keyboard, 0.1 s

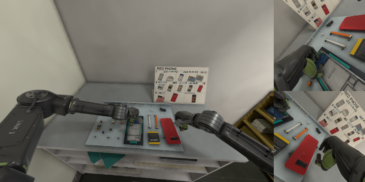R 242 486 300, -1 100 1, -7 -1 100, 5, tips 17 33 106, 18 61 108, 6 44 75, -10 40 66, -21 39 60. L -15 531 362, 3 100 0, -46 2 -89, 11, tips 17 -28 106, 18 -64 108, 6 -44 74, -10 -40 66, -21 -39 60. Base. Camera 557, 0 61 79, 100 0 0

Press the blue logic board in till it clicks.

L> d1 f1 e2 x2 thumb 0 -1 -1 index 1 3 -1 middle 0 0 -1 ring 0 0 -1
